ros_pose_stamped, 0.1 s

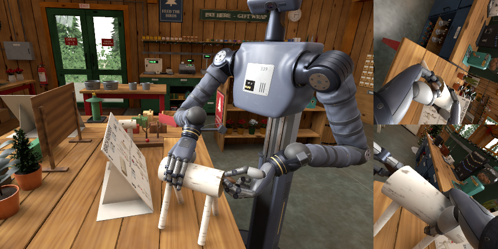R 488 49 159, 15 7 -99, 81 56 17, 70, tips 17 2 125, 19 94 126, 4 81 126, -13 86 122, -28 97 106. L 413 169 205, 73 -68 9, -40 -32 86, 8, tips 13 -36 123, 23 -54 124, 3 -64 124, -10 -43 55, -22 -42 51. Base. Camera 832 552 562, -54 -77 -33, -83 56 2
right_pose: {position: {x: 0.4878, y: 0.0485, z: 0.1594}, orientation: {x: 0.465, y: 0.881, z: 0.068, w: 0.050}}
right_gripper: {position: 0.0704}
right_thumb: {thumb_x: 0.0166, thumb_y: 0.0022, thumb_z: 0.1249}
right_index: {index_x: 0.0188, index_y: 0.0941, index_z: 0.1264}
right_middle: {middle_x: 0.0039, middle_y: 0.0811, middle_z: 0.1258}
right_ring: {ring_x: -0.0126, ring_y: 0.0861, ring_z: 0.1216}
right_little: {little_x: -0.0276, little_y: 0.0972, little_z: 0.1060}
left_pose: {position: {x: 0.4133, y: 0.1689, z: 0.2047}, orientation: {x: 0.668, y: 0.099, z: 0.462, w: 0.575}}
left_gripper: {position: 0.0085}
left_thumb: {thumb_x: 0.0125, thumb_y: -0.0357, thumb_z: 0.1225}
left_index: {index_x: 0.0230, index_y: -0.0543, index_z: 0.1240}
left_middle: {middle_x: 0.0028, middle_y: -0.0640, middle_z: 0.1241}
left_ring: {ring_x: -0.0101, ring_y: -0.0433, ring_z: 0.0554}
left_little: {little_x: -0.0221, little_y: -0.0420, little_z: 0.0506}
base: {forward: 0.0000, left: 0.0000, turn_left: 0.000}

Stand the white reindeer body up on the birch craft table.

right_pose: {position: {x: 0.4868, y: 0.0486, z: 0.1582}, orientation: {x: 0.469, y: 0.880, z: 0.064, w: 0.047}}
right_gripper: {position: 0.0556}
right_thumb: {thumb_x: 0.0164, thumb_y: 0.0439, thumb_z: 0.1219}
right_index: {index_x: 0.0197, index_y: 0.0749, index_z: 0.1282}
right_middle: {middle_x: 0.0046, middle_y: 0.0699, middle_z: 0.1226}
right_ring: {ring_x: -0.0126, ring_y: 0.0825, ring_z: 0.1216}
right_little: {little_x: -0.0277, little_y: 0.0938, little_z: 0.1072}
left_pose: {position: {x: 0.4094, y: 0.1710, z: 0.2013}, orientation: {x: 0.667, y: 0.102, z: 0.459, w: 0.577}}
left_gripper: {position: 0.0001}
left_thumb: {thumb_x: 0.0200, thumb_y: -0.0714, thumb_z: 0.1031}
left_index: {index_x: 0.0194, index_y: -0.0382, index_z: 0.1160}
left_middle: {middle_x: 0.0052, middle_y: -0.0433, middle_z: 0.1155}
left_ring: {ring_x: -0.0103, ring_y: -0.0435, ring_z: 0.0552}
left_little: {little_x: -0.0217, little_y: -0.0420, little_z: 0.0506}
